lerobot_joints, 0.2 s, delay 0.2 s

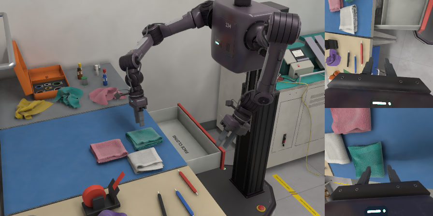R joints 66 26 -80 76 -73 -11 134, 522 -60 846, 1 24 -97, 0 -97 -24, 47. L joints -43 135 -33 144 28 -34 21, 304 301 891, 50 -8 -86, -87 0 -50, 32. Torso joints 761. Base. Camera 1004 1277 1744, -35 -79 -50, -91 41 -1
{"right_j1.pos": 66.4, "right_j2.pos": 26.2, "right_j3.pos": -79.8, "right_j4.pos": 76.1, "right_j5.pos": -73.2, "right_j6.pos": -10.8, "right_j7.pos": 133.8, "right_grip.pos": 43, "left_j1.pos": -42.6, "left_j2.pos": 134.9, "left_j3.pos": -33.3, "left_j4.pos": 144.1, "left_j5.pos": 28.3, "left_j6.pos": -33.8, "left_j7.pos": 21.1, "left_grip.pos": 29, "t1.pos": 761.4, "forward.pos": 0.0, "left.pos": 0.0, "turn_left.pos": 0.0}

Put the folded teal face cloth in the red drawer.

{"right_j1.pos": 64.0, "right_j2.pos": 22.8, "right_j3.pos": -81.5, "right_j4.pos": 69.0, "right_j5.pos": -69.2, "right_j6.pos": -10.8, "right_j7.pos": 129.3, "right_grip.pos": 43, "left_j1.pos": -42.6, "left_j2.pos": 134.9, "left_j3.pos": -33.3, "left_j4.pos": 144.1, "left_j5.pos": 28.3, "left_j6.pos": -33.8, "left_j7.pos": 21.0, "left_grip.pos": 29, "t1.pos": 761.4, "forward.pos": -0.2, "left.pos": -0.1, "turn_left.pos": 0.0}
